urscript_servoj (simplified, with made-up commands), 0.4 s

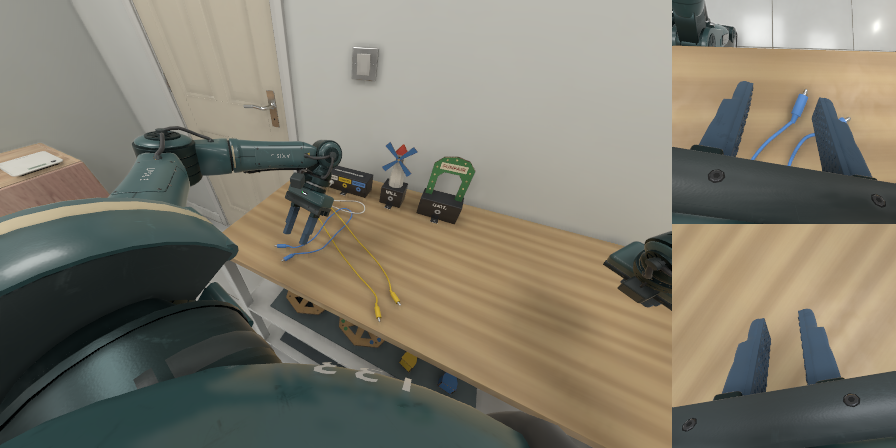R joints 71 33 -72 83 -143 88 78, 634 -239 116, 52 -32 -80, -53 -85 -1, 24. L joints 81 67 -91 94 -76 113 -151, 334 387 100, -60 -2 -80, -1 100 -2, 48. Torso joints 362. Base. Head 40 42. Camera 93 54 496, 57 48 -67, 64 -77 0
right: servoj([1.2479, 0.5690, -1.2528, 1.4509, -2.4934, 1.5332, 1.3623])
right: rq_move(200)
left: servoj([1.4191, 1.1776, -1.5966, 1.6402, -1.3199, 1.9717, -2.6284])
left: rq_move(144)
set_torso([0.362])
set_base([0.000, 0.000, 0.0000])
set_head([0.6991, 0.7362])

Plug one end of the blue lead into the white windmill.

left: servoj([1.3514, 1.2146, -1.6346, 1.7261, -1.5059, 1.8816, -2.8163])
set_base([0.000, 0.000, 0.0002])
